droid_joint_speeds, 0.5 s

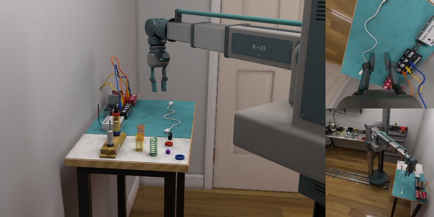R joints 1 89 146 127 2 -96 14, 755 -3 120, -12 4 -99, 26 96 1, 26. Torso joints 707. Base. Camera -562 971 550, 76 -57 -30, -60 -80 1

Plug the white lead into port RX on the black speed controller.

[0.19, -0.19, -0.027, -0.026, 0.70, -0.31, 0.86, 0.73, 0.000, 0.000, 0.000, 0.000]
